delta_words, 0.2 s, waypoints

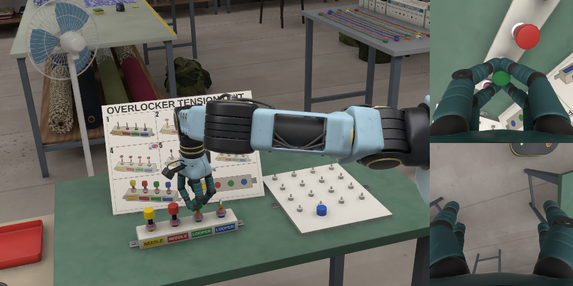R 829 490 1140, 0 100 0, -100 0 3, 112, tips 19 -66 131, 19 66 131, -19 66 131, -19 -66 131. L -81 680 1117, 0 100 0, -68 0 73, 0, tips 19 4 131, 19 -7 131, -19 -5 130, -19 6 131. Base. Camera 770, -2 42 91, 100 5 0

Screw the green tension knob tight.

R right 0 tipaway 0 L right 0 cw 36 open 1t500491496i500514493m500512494r500487494 B500500500
